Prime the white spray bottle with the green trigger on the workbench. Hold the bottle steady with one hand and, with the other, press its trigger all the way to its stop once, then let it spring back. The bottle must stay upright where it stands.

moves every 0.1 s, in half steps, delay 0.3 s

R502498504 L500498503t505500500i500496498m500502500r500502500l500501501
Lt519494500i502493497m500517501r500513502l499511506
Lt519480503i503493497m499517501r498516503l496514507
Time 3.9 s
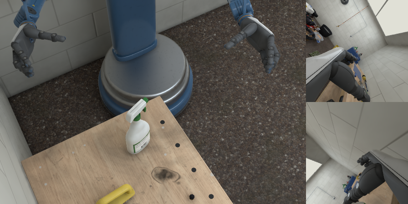C557 R399789492581483443441491420136t521485675i530648677m506649678r482650673l460647646e370843654 L583799495452490413413498549136t521515675i530352677m506351678r482350673l460353646e588859660

R500496503 L502498504t514464505i503491496m498513502r495517503l496514507
Lt507463502i502491495m499516499r495517501l497515505
Lt506460498i502490495m501516499r497517501l497515505
Lt508460493i502488494m502516498r500516500l498515504
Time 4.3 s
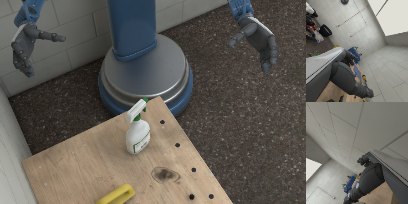C557 R399789492581483443441491420136t521485675i530648677m506649678r482650673l460647646e369843654 L583799495452490413413498549131t538508676i532345674m505365679r482362674l458363651e588859660

Lt507462489i501487493m501516497r502516499l499515503
Lt506463485i501490494m501515497r502516498l500515502
Lt503465481i501492494m500515496r502516497l501515501
Lt500468478i501492494m500515495r502515497l503514500
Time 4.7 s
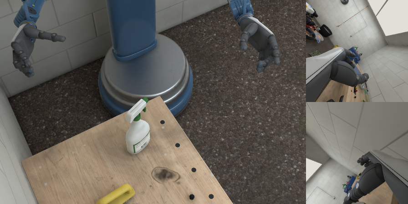C557 R399789492581483443441491420136t521485675i530648677m506649678r482650673l460647646e369842654 L583799495452490413413498549070t549450675i535330667m506386678r477385676l454385658e588859660

Lt498471476i501491493m500514495r502515496l505513499
Lt496474474i501489492m501514494r502515495l506513499
Lt496481476i501490491m501513493r502514494l505513498
Lt496490485i501493493m500513493r502514494l505513497
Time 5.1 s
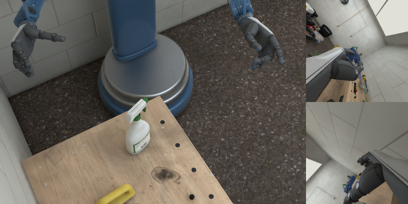C557 R399789492581483443441491420136t521485675i530648677m506649678r482650673l460647646e369842654 L583799495452490413413498549022t552406651i536318659m506406672r480406672l456404660e588859660

Lt502497494i500495495m500512492r502513493l505513497
L502496504t504500498i501491490m500512491r502513493l505513496
Lt506501499i501491490m501511491r502513492l504513495
L502496504t506501499i501493492m501511491r501512491l506512495
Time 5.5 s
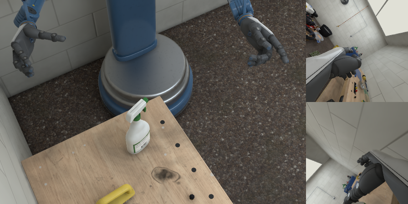C557 R399789492581483443441491420136t521485675i530648677m506649678r482650673l460647646e369842654 L583799495452490413413498549000t549383624i537307649m507424663r483425665l463421657e588859660

Lt504499497m500510490r501511491l508509495
Lt503499497m500510490r500511490l509507496
Lt503499497m500509489r499510490l509505496
Ri501500500r500497501 Lt504499497m501508489r502510490l510504496
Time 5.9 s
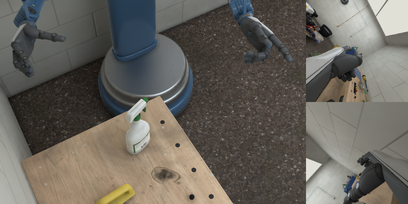C557 R399789492581483443441491420136t521485675i530648677m506649678r482650673l460647646e369842654 L583798496452490413413498549000t557383623i538297638m507438652r485442654l464436653e588859661

Ri502500500m501500500r500465500l501486506 Lt503499497m501508489r502509489
Ri503500500m502500500r501423476l505444506 Lt503500497m500507489r502508489l509504496
Rm503500500r503418439l510414476 Lt493502503m500506489r502507489l506504496
Rr503449431l508430440 Lt489501504m500504490r501505491l505503497
